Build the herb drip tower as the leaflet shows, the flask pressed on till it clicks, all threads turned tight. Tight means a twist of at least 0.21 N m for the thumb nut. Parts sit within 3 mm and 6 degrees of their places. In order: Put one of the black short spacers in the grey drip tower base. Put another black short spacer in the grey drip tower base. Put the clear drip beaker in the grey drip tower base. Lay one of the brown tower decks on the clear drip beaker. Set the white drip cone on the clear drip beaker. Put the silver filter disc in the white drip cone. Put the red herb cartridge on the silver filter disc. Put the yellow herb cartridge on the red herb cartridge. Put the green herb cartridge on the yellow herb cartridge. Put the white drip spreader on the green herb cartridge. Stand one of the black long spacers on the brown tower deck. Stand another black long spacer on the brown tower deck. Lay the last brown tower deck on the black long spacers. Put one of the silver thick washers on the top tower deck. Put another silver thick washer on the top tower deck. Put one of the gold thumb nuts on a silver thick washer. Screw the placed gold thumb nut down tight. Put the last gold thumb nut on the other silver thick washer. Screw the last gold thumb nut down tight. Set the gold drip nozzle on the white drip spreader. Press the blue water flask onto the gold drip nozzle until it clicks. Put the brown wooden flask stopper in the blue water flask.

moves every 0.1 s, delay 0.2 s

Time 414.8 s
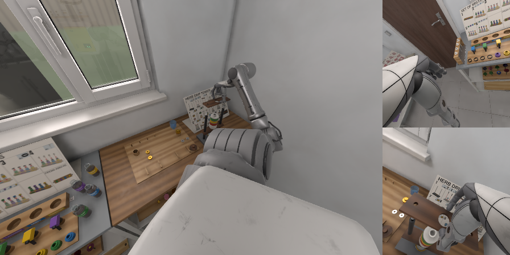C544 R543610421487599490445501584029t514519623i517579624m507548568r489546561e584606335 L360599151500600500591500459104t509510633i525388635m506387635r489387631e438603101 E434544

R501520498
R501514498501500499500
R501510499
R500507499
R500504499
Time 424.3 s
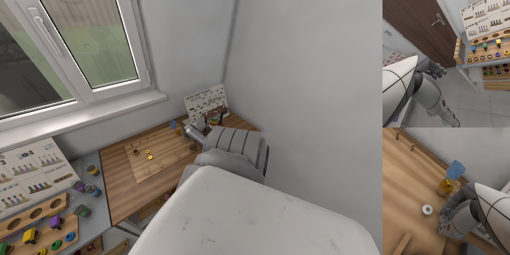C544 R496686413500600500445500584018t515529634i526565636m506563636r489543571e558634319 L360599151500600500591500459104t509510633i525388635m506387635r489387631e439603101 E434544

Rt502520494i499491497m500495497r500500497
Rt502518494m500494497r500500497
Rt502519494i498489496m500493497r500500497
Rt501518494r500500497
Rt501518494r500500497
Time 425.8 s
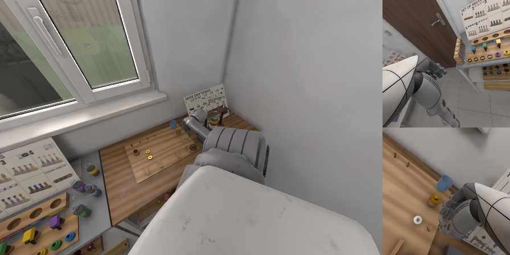C544 R496661413500600500445500584014t516534634i525565636m507563634r489547560e563629324 L360599151500600500591500459104t509510633i525388635m506387635r489387631e439603101 E434544

R506445505t501518494
R512447510t501518494m500495498
R518450516t501518494
R526457524t501518494
R532466530t500515495i498489496m500496498
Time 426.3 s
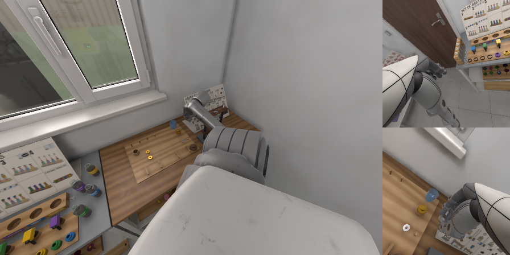C544 R500635417500600500445500584014t516534634i526565636m506563634r489547560e567620335 L360599151500600500591500459104t509510633i525388635m506387635r489387631e439603101 E434544

R536475534t500513496i499490497m500497499
R539482535t500515495i498489496m500496498
R543486533t501517495m500495498
R546486529t501518494i498488496m500494498
R549485520t501518494
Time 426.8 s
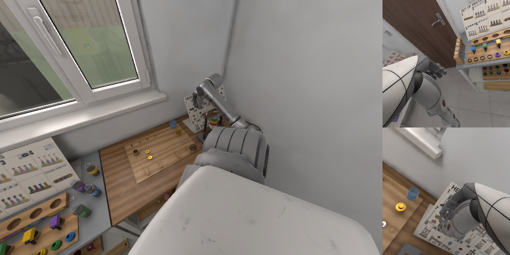C544 R521622435500600499445501583014t516534634i526565636m506563634r489547560e573607344 L360599151500600500591500459104t509510633i525388635m506387635r489387631e439603101 E434544

R551484512t501518494
R552484500t501518495
R551484490t500518495
R548486483t500518494
R543489481t501518494e519498482
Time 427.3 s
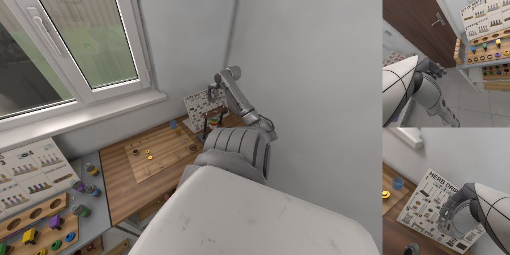C544 R546614437500600500445500584014t516534634i527565636m507563635r489547560e582600342 L360599151500600500591500459104t509510633i525388635m506387635r489387631e439603101 E434544

R533494485t501518494e513501485
R523499489t500518494
R512501494t500518494
Rt500512497i497490497m500497499
Rt500512497
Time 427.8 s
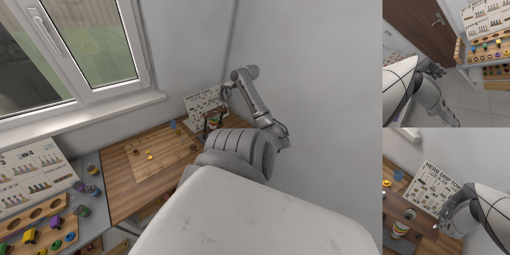C544 R559613431500600500445500584014t516534634i527565636m507563635r489547560e589600335 L360599151500600500591500459104t509510633i525388635m506387635r489387631e438603101 E434544

Rt500512497
Rt500513496i499491497
Rt500513496
Rt500513496
Rt500513496
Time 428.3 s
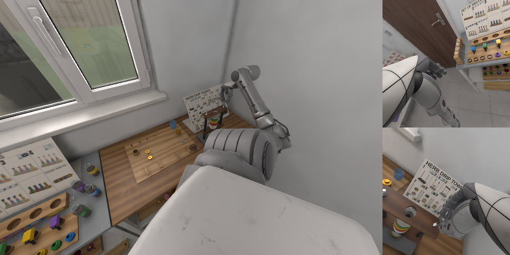C544 R559613431500600500445500584015t516533634i526565636m507564635r489547560e589600335 L360599151500600500591500459104t509510633i525388635m506387635r489387631e438603101 E434544

Rt500513496
Rt500512496
Rt500512496
Rt500513497
R501504498501500500500t500513497
R501513498502500500500t500513497
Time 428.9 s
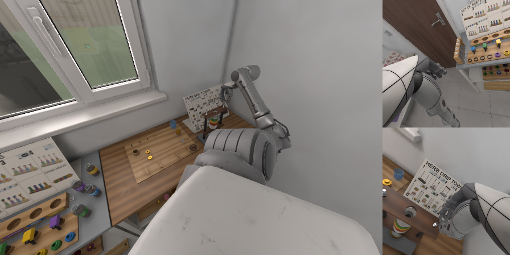C544 R559613431500600500445500584015t516533634i526565636m507564635r489547560e589600335 L360599151500600500591500459104t509510633i525388635m506387635r489387631e438603101 E434544

R502517499t500513496
R501515499501500500500t500513496
R501511499t500513496
R501508499501500501500t500513496
R501505500t500513496
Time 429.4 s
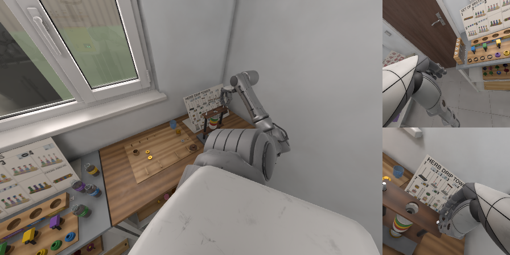C544 R559620431500600502445499584015t516534634i526565636m507564635r489547560e588604332 L360599151500600500591500459104t509510633i525388635m506387635r489387631e438603101 E434544

Rt500513496
Rt500512496
Rt500512496
Rt500513497
R500501498t500513497
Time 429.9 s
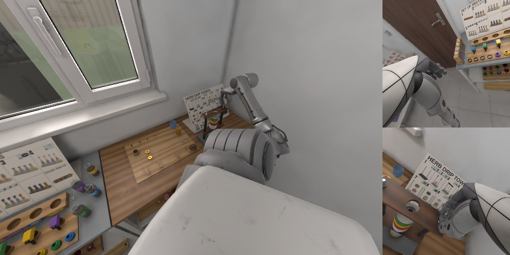C544 R559621431499600502445498584015t516533634i526565636m507564635r489547560e588605331 L360599151500600500591500459104t509510633i525388635m506387635r489387631e438603101 E434544

R500505499t500513497
R501506499t500513496
Rt500513496
Rt500513496
Rt500513496
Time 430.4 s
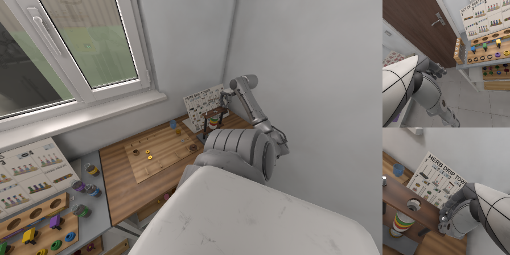C544 R559623431499600502445498584015t516534634i526565636m507564635r489547560e588606331 L360599151500600500591500459104t509510633i525388635m506387635r489387631e438603101 E434544

Rt500512496i498490496
Rt500506498i499495498m500499499
Rt500501500i500501500m500500501
Rt500500501m500501500
Rt500499500i500501500
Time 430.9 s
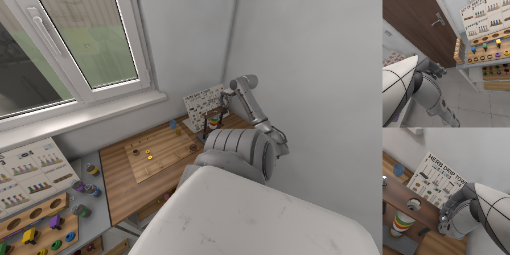C544 R559623431499600502445498584017t516532634i527566636m507565636r489547560e588606331 L360599151500600500591500459104t509510633i525388635m506387635r489387631e438603101 E434544

Ri500501500m500501499
Rt500499499i500501500m500502500
Rt499496500i500505500m500505500
Rt499493500i499508500m500509500r500498505
Rt499495500
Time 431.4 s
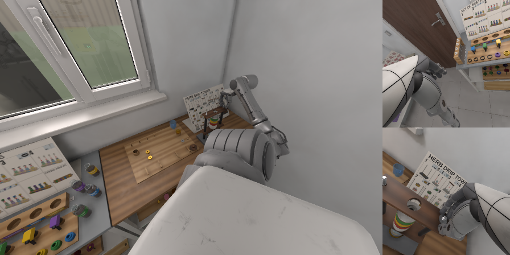C544 R559623431499600502445498584022t515530634i527569636m507567635r489547560e588605331 L360599151500600500591500459104t509510633i525388635m506387635r489387631e438603101 E434544

Rt500498500r500499506
Rr500499506
Rt500501500r500499505
Rr500499503
Rr500499502
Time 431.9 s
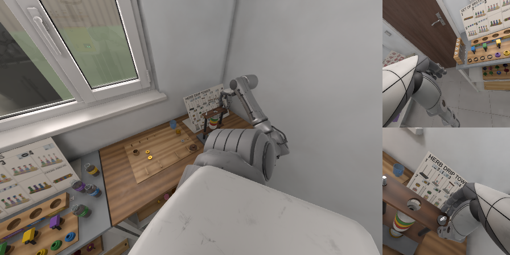C544 R559623431499600502445498584033t515526634i526575636m507575635r489544570e588605331 L360599151500600500591500459104t509510633i525388635m506387635r489387631e438603101 E434544

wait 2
R500493499
R500484499
R495473497
R486467494500499500500
R472470492500498499500
